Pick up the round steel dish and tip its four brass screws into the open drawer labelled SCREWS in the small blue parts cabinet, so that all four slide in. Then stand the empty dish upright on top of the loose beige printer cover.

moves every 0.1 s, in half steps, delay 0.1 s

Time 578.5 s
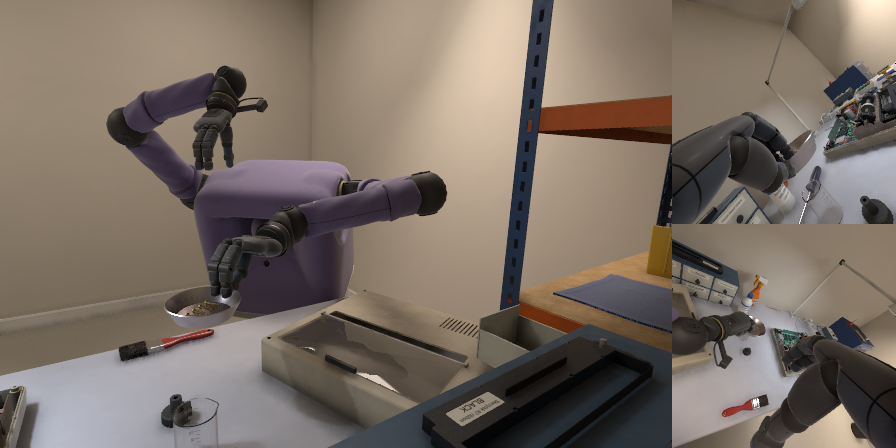C510 R437505447500600501477501403082t517489604i526592607m507592607e372485487 L459549386480576438522566572000t517465604i526453606m507453606e549517447

L588476495500464498500e529494516
L582478498500464498500e521496512
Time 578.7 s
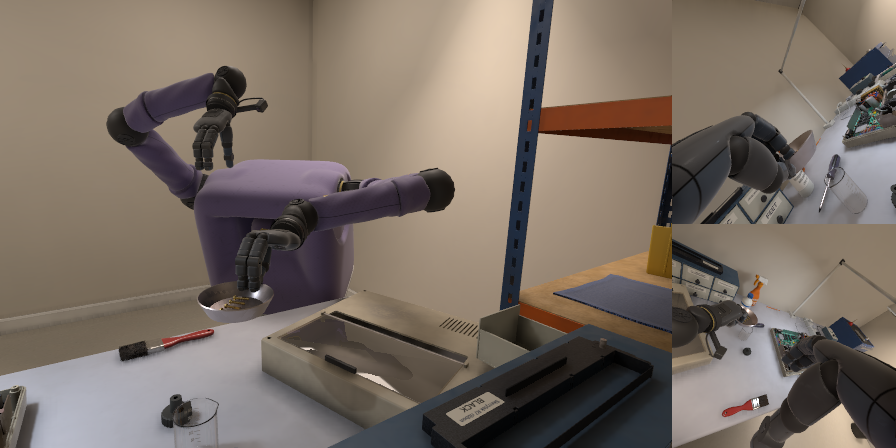C510 R437506446500600501477501403082t517489604i526592607m507592607e372485487 L470546385489576436513565575000t517465604i526453606m507453606e553516450

L578482500500462498500e519494511
L576484500500462498500e513490509
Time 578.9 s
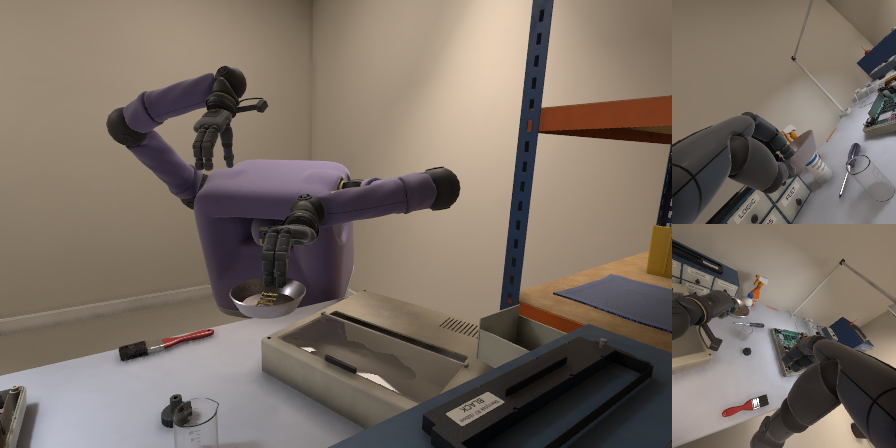C510 R437506446500600501477501403082t517489604i526592607m507592607e372485487 L479545384498576435503565576000t517465604i526453606m507453606e556515451

L570486503502464496500
L570486503502464494500
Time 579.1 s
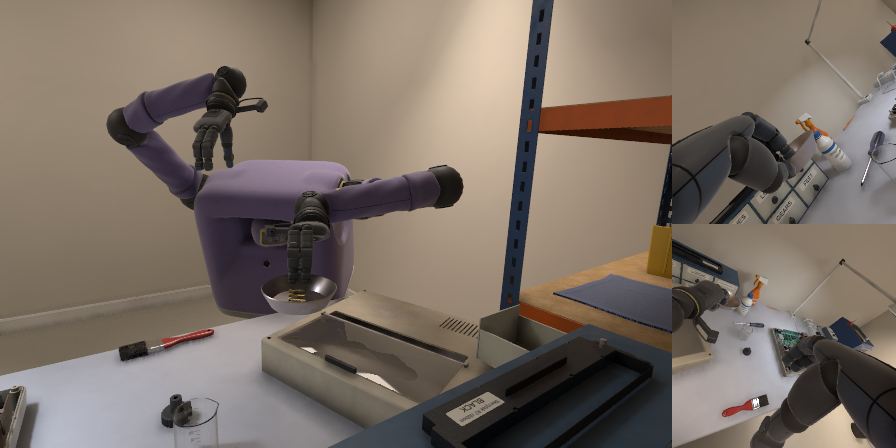C510 R437506446500600501477501403082t517489604i526592607m507592607e372485487 L488543384507576435493565576000t517465604i526453606m507453606e557514452

L568488501503464490500
L564490501509466487500
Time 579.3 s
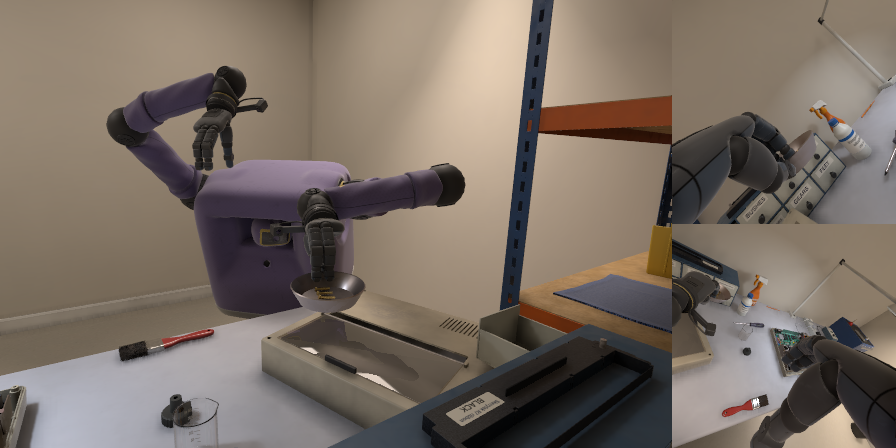C510 R437506447500600501477501403082t517489604i526592607m507592607e372485487 L496542384518576438484565574000t517465604i526453606m507453606e558514453

L562490501511468485500e494486500
L558490502513470485500
